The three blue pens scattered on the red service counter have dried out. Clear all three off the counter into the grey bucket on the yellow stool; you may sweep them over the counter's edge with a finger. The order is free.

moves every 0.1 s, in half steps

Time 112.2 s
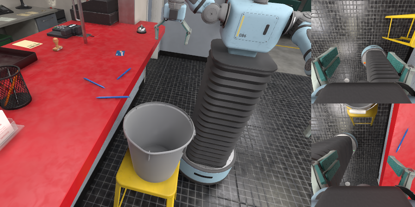C538 R522566449500600500402500522120e512504508 L648603346500600500402500522120e661564402

hold
R496498498498500501500
R483494487492504502500
R457486468482510504500
R426478452470516509500
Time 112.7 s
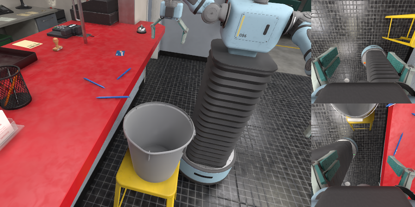C538 R518565445498600493403500525120e510507509 L649603346500600500402500522120e661564402

R394470441461524512500
R368466438454534514500
R348470443453546512500
R333482452454558509500
R334508466462566502500e474624453
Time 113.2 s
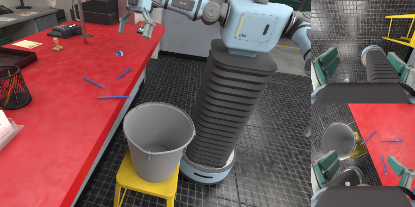C538 R477558431481588457421512560120e501532508 L648603346500600500402500522120e661564402

R347542472471570494500e485620429
R372576471484570486500e498614408
R413602464497564480500
R457616453510556478500
R500616446519544477500
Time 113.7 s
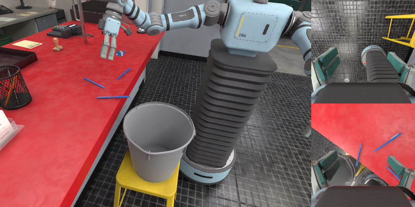C538 R453582422478591464469528591120e502559483 L648603346500600500402500522120e661564402

R533602442522534479500
R554580446525524483500
R558558453525514487500
R553538463521508492500
R538522474513504494500
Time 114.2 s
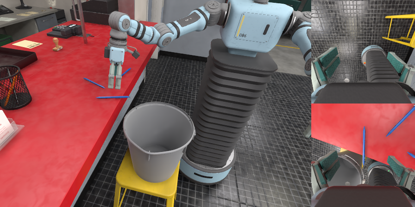C538 R465599410488598485486513598120e512564458 L648603346500600500402500522120e661564402

R519510489506502499500 L501498502
hold
hold
hold
hold
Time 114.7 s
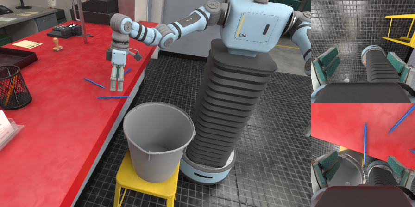C538 R467601408489599488487511599120e513564456 L648603346500600500402500522120e661564402

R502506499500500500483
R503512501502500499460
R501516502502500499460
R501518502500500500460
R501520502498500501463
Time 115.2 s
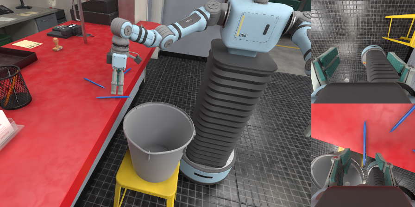C538 R467605409489599489488510599060e514565456 L648603346500600500402500522120e661564402

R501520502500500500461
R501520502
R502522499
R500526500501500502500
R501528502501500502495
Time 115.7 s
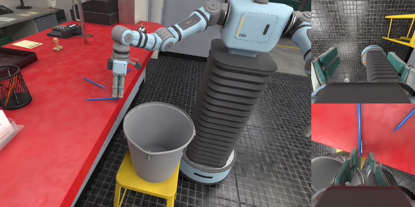C538 R467611409489599489488509599025e514568457 L648603346500600500402500522120e661564402

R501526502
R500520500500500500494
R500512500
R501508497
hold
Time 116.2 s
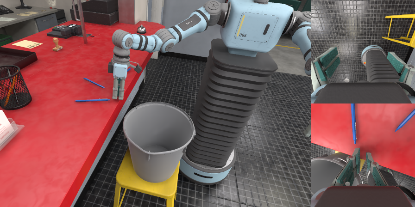C538 R467614409488599490488509599016e515569457 L649603347500600500402500522120e661564402

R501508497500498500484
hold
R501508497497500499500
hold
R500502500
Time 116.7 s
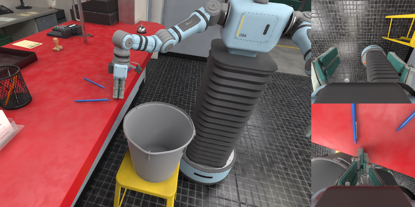C538 R468614409489599488487510599000e514570458 L649603347500600500402500522120e661564402

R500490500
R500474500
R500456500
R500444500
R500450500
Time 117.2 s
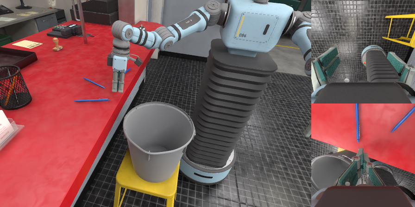C538 R467605408489599488487510599000e514567457 L648603346500600500402500522120e661564402

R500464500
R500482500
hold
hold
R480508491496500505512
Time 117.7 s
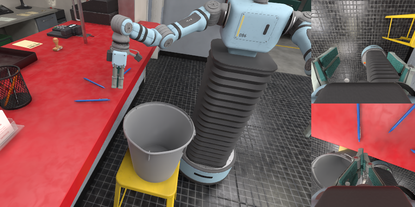C538 R467602408488599488487510599000e513565456 L648603346500600500402500522120e661564402

R459518483491500512528
R447526478487502517500
R443532476484502519500
R457534479486502516500
R474536488490502511495
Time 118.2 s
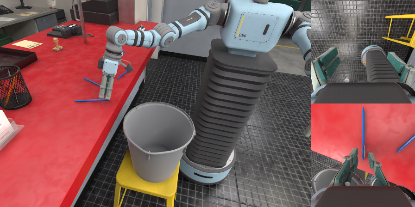C538 R455610403477595479487519597028e514562455 L648603346500600500402500522120e661564402

R488530496494500509500
R496522498496500505492
R499514498
R499512498
hold
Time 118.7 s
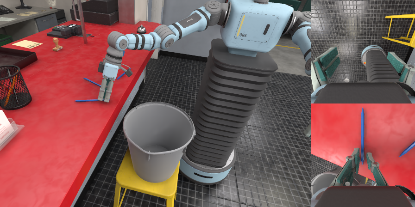C538 R454613403474594476486521597019e514565456 L649603347500600500402500522120e661564402

R499512498502500499495
L496502498
hold
hold
R500510496499500498486
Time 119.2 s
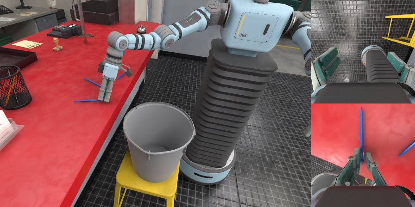C538 R454613404474594477486520597012e514565456 L649603347500600500402500522120e661564402

hold
hold
hold
R499500498
R499486498500500500500
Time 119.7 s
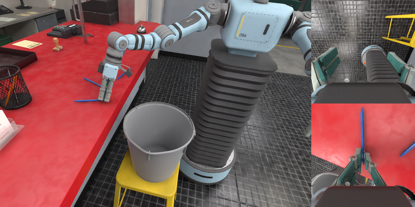C538 R454613403474594477486520597008e514565456 L649603346500600500402500522120e661564402

R499466498
R500450500
R503446501
R503456501
R501472502
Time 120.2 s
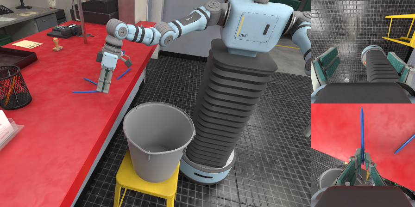C538 R454602403474594477486520597008e513561455 L648603346500600500402500522120e661564402

hold
L500500500
hold
hold
R511498495
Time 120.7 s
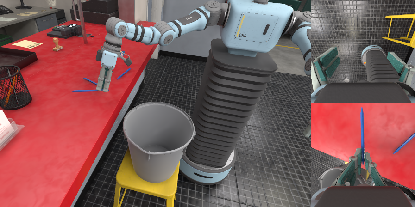C538 R454601403474594477486520597008e513561455 L648603346500600500402500522120e661564402

R526500489499502498500
R552506478500506496500
R575508469499512491500
R589510462499514487500
R593508460497514480500
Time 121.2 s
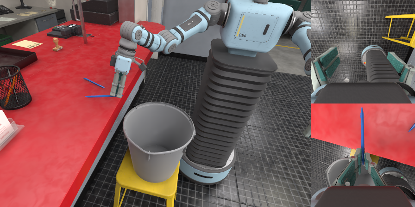C538 R471603395477595477496522597008e517569453 L648603346500600500402500522120e661564402

R594498459499516475500
R594488459500516474500
R594478459502516473500
R593470460501516471500
R594470459503516470500
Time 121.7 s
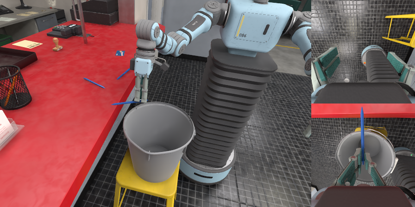C538 R496598384496598480516521596008e526568443 L648603346500600500402500522120e661564402

R591482461505514474500
R588510463505516478500
R578540466505516481500
R557568474502514485500
R537586484500514488500
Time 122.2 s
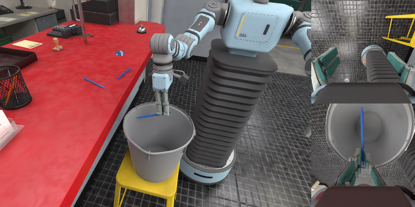C538 R515605375511598484531512594008e535567435 L649603346500600500402500522120e661564402

R524596493498514492500
R512600497496512493500
R506602499494512494500
R502600499492512495500
R500592500492512498500
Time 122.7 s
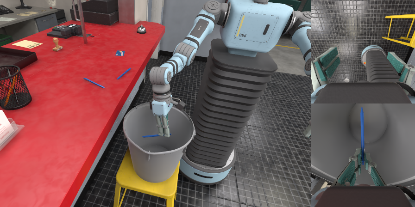C538 R519634374516597479544512589008e537576439 L648603346500600500402500522120e661564402

R497576499492510498520
R497552499493506500500
R498532501
R498512501
hold
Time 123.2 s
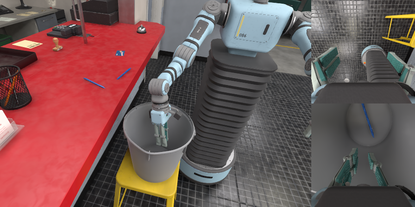C538 R518644374516596476547514587028e538580440 L648603346500600500402500522120e661564402

hold
hold
hold
R500500500
hold
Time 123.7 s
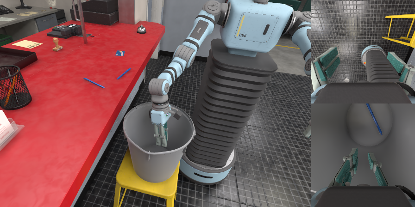C538 R518644374516596475547515587028e538580440 L648603346500600500402500522120e661564402

R500500500
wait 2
R500486500
R498470501
R495444503502502503500
R493418507504504507500
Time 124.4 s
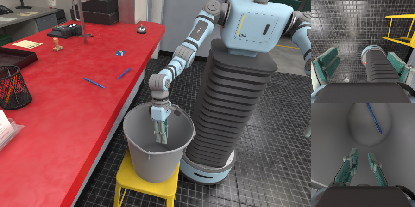C538 R518637374514596475547515587028e537581442 L648603346500600500402500522120e661564402

R483404515504504507500
R471404522504502507500
R458410531505502509500
R445416541507504507500
R434432550507504507500
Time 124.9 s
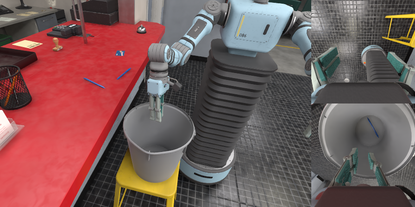C538 R509613381505597478549517585028e531578444 L648603346500600500402500522120e661564402

R424444556507504507500
R419460559507504507500
R413472565505504509500
R411482566506504510500
R413488565506504510500
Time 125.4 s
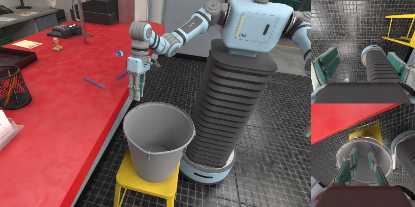C538 R487602397497598482551517584028e519572453 L648603346500600500402500522120e661564402

R411490566506504510500
R412494568506504510500
R411496566505504511500
R413496565505504511500
R411500566505504511500
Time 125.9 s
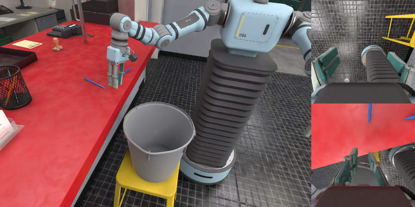C538 R464601415489598486552518583028e510565462 L648603346500600500402500522120e661564402

R411506566505504511500
R421516558505504511500
R437524546505504511500
R458524528
R480522513
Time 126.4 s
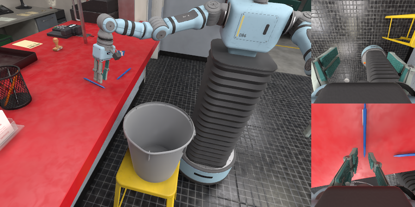C538 R446606429482598490553518583028e507558465 L648603346500600500402500522120e661564402

R493512504
hold
hold
hold
R499510498499500503500
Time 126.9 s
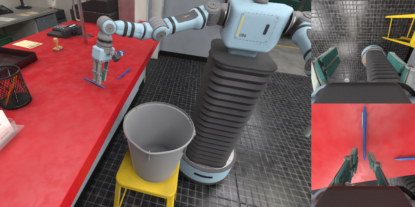C538 R445607429481598490553519583028e507559466 L648603346500600500402500522120e661564402

R497520499
R497524499
R500526500501500502495
R500520500
R500514500500500500493
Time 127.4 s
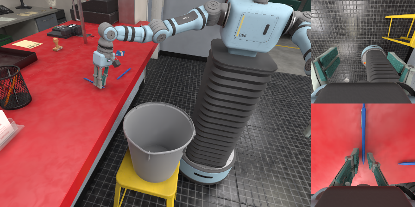C538 R444613429479597491553519583023e507562466 L648603346500600500402500522120e661564402

R500512500
hold
R498512497500500500495
hold
R497510495498500501486
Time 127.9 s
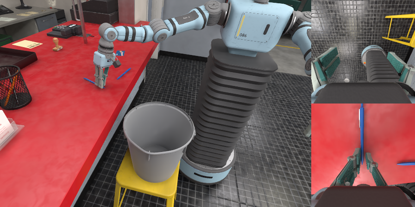C538 R445614430479597491553519583014e507562466 L649603347500600500402500522120e661564402

hold
hold
hold
R498506497
R498494497
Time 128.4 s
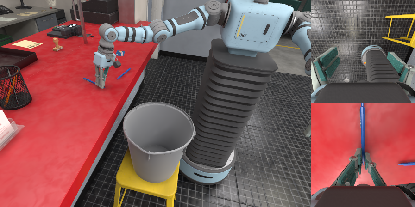C538 R445614429479597490553520582007e507562466 L649603347500600500402500522120e661564402

R498478497
R499456498
R503444501
R504450502
R502462503
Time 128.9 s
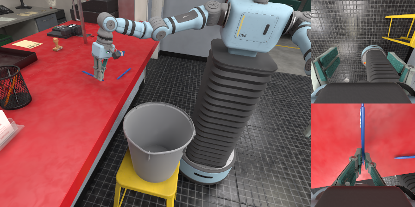C538 R444603429479597490553520582007e506559466 L648603346500600500402500522120e661564402

R499480503
hold
hold
hold
R513500490
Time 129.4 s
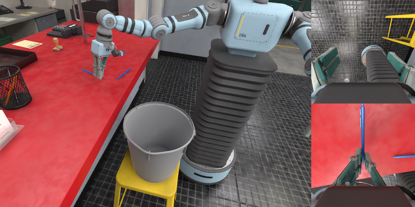C538 R444601429479597490553520582007e506558466 L648603346500600500402500522120e661564402

R527500479499502498500
R549502461496504490500
R568504442493506485500
R580506432491508485500
R586506429490510483500
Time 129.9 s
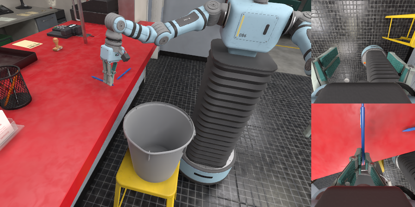C538 R460602415486598486559520578007e509564463 L648603346500600500402500522120e661564402

R588502430491510482500
R586496429491510482500
R587488428490510483500
R587482428491510485500
R586478429493508485500
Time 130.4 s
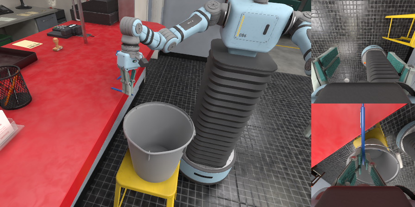C538 R482600396497598479569517570007e517568453 L648603346500600500402500522120e661564402

R586474429494508487500
R587478431496510490500
R584486430496510490500
R579508433496510493500
R575530435494510494500
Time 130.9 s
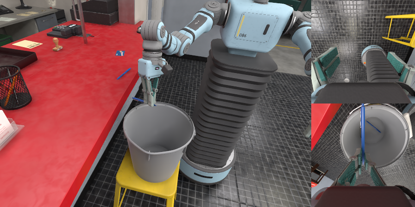C538 R505598377503597477576513563007e529565439 L648603346500600500402500522120e661564402

R563558445494508494500
R548582456494508494500
R532596471491508496500
R519604481489508497500
R508606490488508496500
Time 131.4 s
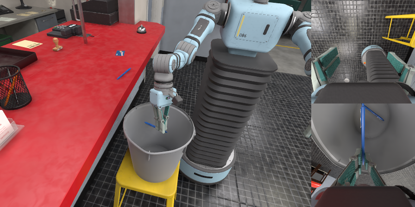C538 R515622368506596471581512557007e538574437 L648603346500600500402500522120e661564402

R502604496488510496500
R499596498489508497500
R498584501489506497521
R497560502492506498500
R497534502
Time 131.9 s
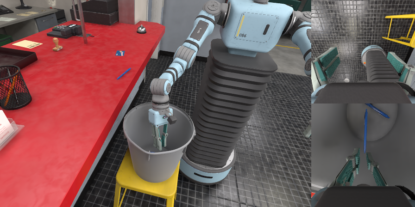C538 R515642367508593464585513551018e539581441 L648603346500600500402500522120e661564402

R497516502
hold
hold
hold
hold
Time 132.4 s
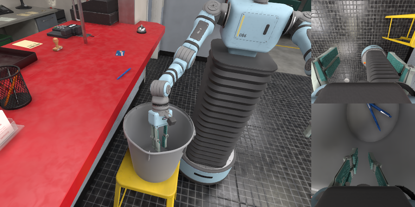C538 R515644367507593463585514551028e539581441 L648603346500600500402500522120e661564402

hold
hold
hold
hold
hold
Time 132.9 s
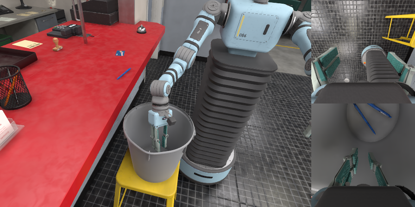C538 R515644368507593463585514551028e539581441 L648603346500600500402500522120e661564402

hold
hold
hold
hold
R500486500
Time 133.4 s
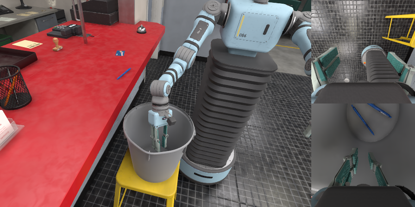C538 R515644368507593464585514551028e539581441 L648603346500600500402500522120e661564402

R500468500500502500500
R498442504503510501500
R495418510506518499500
R489406521507520496500
R484404531507522496500
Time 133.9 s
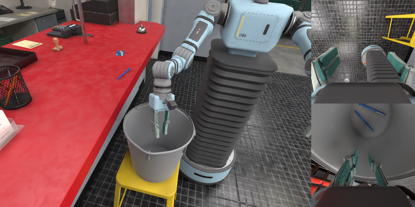C538 R513624371503594465591512539028e537583443 L648603346500600500402500522120e661564402

R476410545507524496500
R467420558506522494500
R458434570506522494500
R453448580507522493500
R449464585507522493500
